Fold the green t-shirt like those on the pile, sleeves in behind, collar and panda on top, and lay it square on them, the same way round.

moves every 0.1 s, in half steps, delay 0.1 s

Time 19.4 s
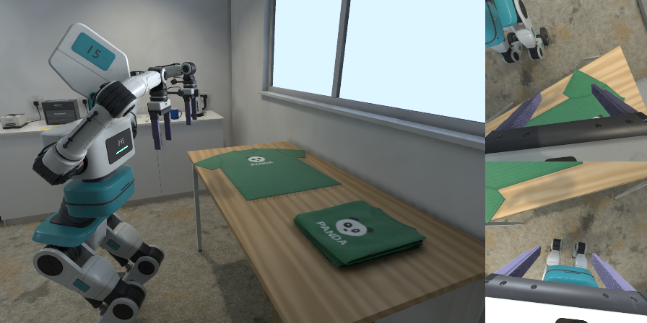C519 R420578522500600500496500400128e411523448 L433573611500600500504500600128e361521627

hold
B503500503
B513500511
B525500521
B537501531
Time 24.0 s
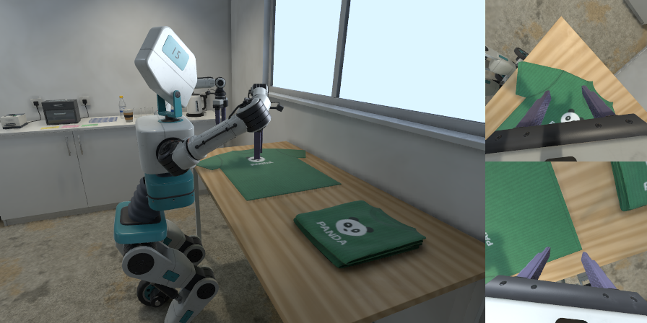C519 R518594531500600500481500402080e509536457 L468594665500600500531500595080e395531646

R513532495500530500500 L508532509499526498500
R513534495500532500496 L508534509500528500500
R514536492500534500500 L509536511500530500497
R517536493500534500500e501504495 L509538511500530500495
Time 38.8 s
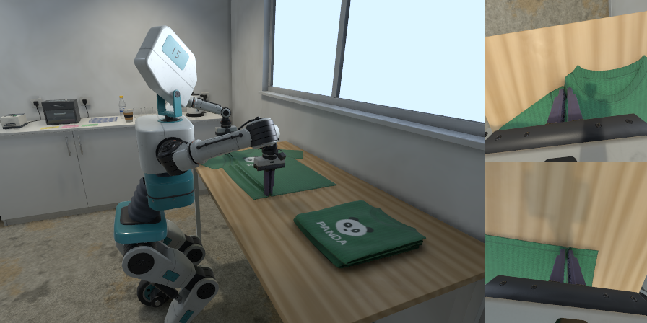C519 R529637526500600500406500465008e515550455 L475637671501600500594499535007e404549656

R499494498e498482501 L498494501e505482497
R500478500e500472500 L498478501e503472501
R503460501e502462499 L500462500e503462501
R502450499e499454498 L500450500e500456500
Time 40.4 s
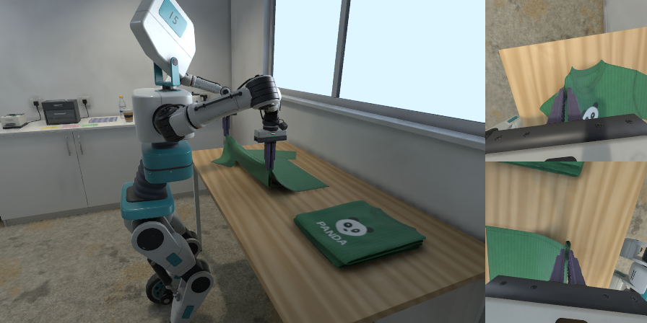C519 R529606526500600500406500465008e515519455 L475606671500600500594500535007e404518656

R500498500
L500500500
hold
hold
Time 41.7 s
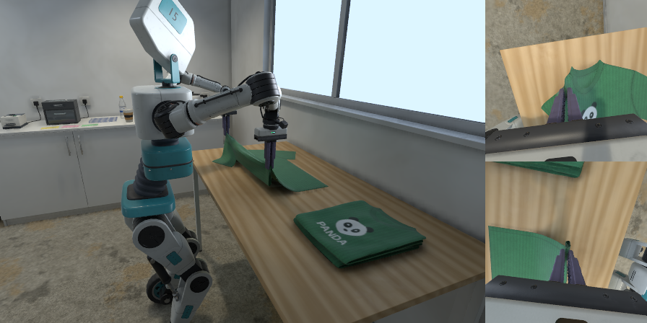C519 R529605526500600500406500465008e515517456 L475606671500600500594500535007e405516656

R499472487502500496500 L499472489
R499470487502500496500 L499470489502500496500
R499468487500500496500 L500468488502500496500
R499466487500500496500 L499466487501500495500
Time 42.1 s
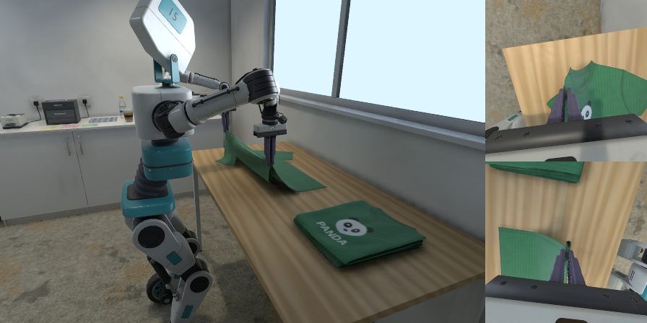C519 R529598523503600501407504465008e512514450 L475598668503600502594496535007e400514655

R501462486501500495500 L500462484501500495500
R502460483501500495500 L500460484501500495500
R499458482501500495500 L500458484501500495500
R499456482501502495500 L500458484501500495500
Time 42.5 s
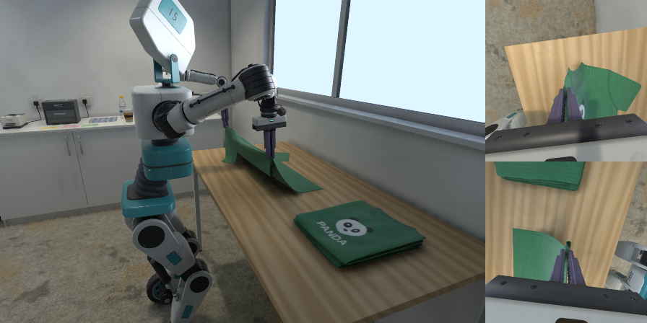C519 R529591520507600503407508465008e510512446 L475591665507600503593492535007e397513655

R501454481501502495500e481480474 L500454484501500495500
R500454479501500495500e478480473 L499452482501500495500
R500452479500500493500 L501450481501500495500
R500450479500500493500 L500450479501500495500
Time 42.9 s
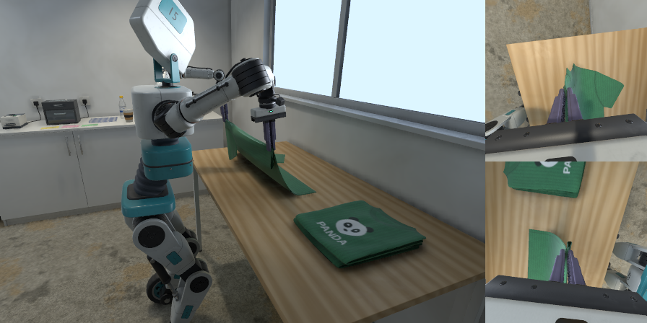C519 R529581516512599504407512465008e506508440 L475581662512599504593487535007e392512654

R501448478503500494500 L500448479503500494500
R501448477503500494500 L500446479503500494500
R501446477500500493500 L499446478503500494500
R499444478500500493500 L500446479502500492500
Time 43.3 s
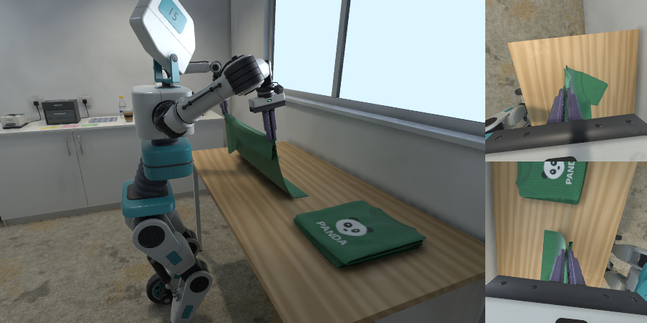C519 R529569511517598507408518466008e501506434 L475569657517598507592482534007e389509652

R499444478502500492500 L500444479500500493500
R501444477502500492500e474490475 L499444478501500495500
R501446477502500492500e475488480 L501442478503500494500
R501444477502500492500e477492481 L500444479503500494500
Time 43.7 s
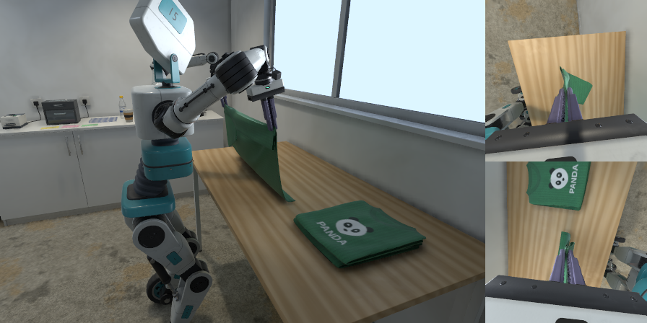C519 R529557506523597509409525466008e497505429 L475557652522597508591476534007e386506650

R501444477502500492500e481494483 L500444479502500492500
R501446477500500493500e482494485 L499446478502500492500
R501446478500500493500e483494487 L500446479503500494500
R500446479502502492500e483494487 L501446481503500494500
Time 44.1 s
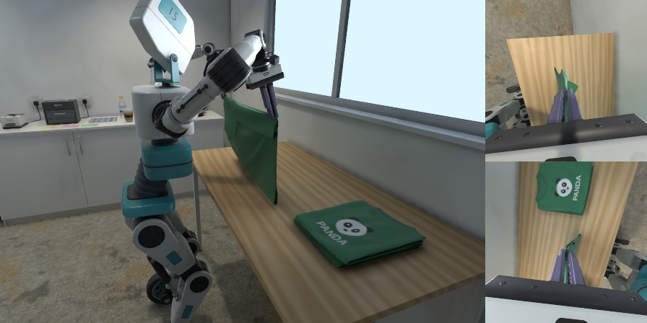C519 R530545501529595510411531466008e492503425 L475545647528595511589470533007e385503648

R499446478503502494500e483494487 L500446479502500492500
R499448478501500495500e484496488 L500448479502500492500
R500450479500500493500e486496492 L501450481501500495500
R501452481500500493500e487494494 L502452483501500495500
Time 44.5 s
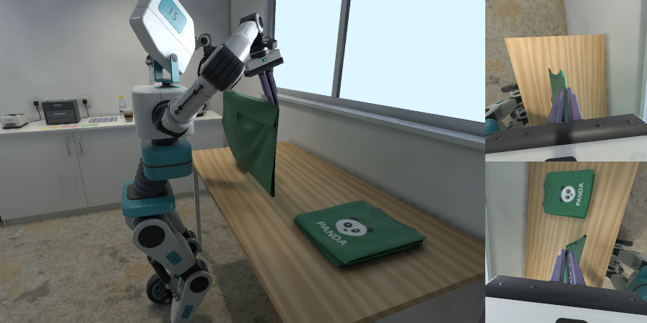C519 R529533496533593512412536467008e489502422 L475533643534593512587464533007e383498644

R501454481502500492500e487494494 L499452482503500494500
R501456481503500494500e487494494 L497454483503500494500
R501456481501502495500 L500458484501500495500
R500460484501500495500 L501460486501500495500
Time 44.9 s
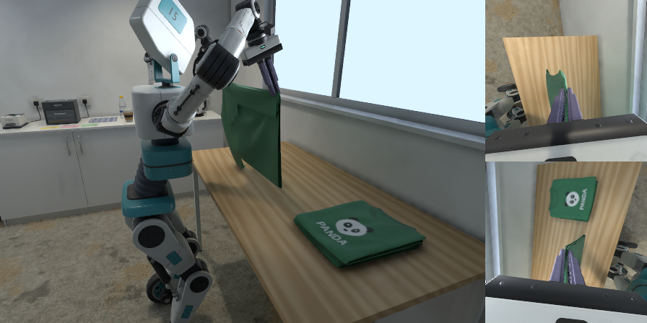C519 R529523492538591515414541468008e486501421 L475523639538592514586460532007e383494641

R501462486500500493500 L499462487501500495500
R500464484 L499464487501500495500
R499466487501500495500 L499466487502500496500
R500470488501500495500 L500470488502500496500
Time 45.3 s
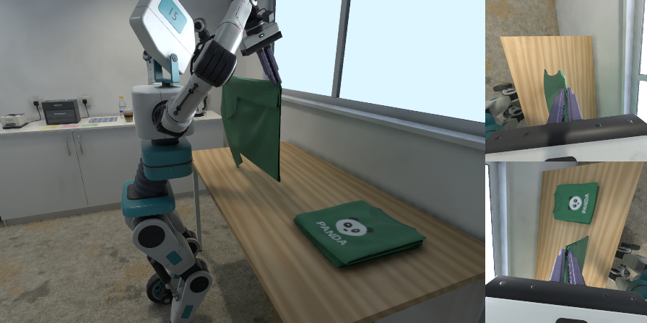C519 R529515489541590515416544469008e484499421 L475515636541590515584456532007e383491638

R502472487 L501472490501500495500
R501476490501500497500 L500476491
R500486496 L500486496
hold
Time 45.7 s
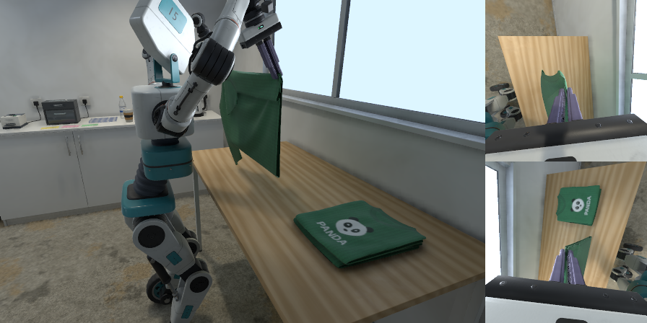C519 R530509487544588516417547469007e483498421 L475509634543589516583454531007e383488636

L500500500
hold
hold
R499500498
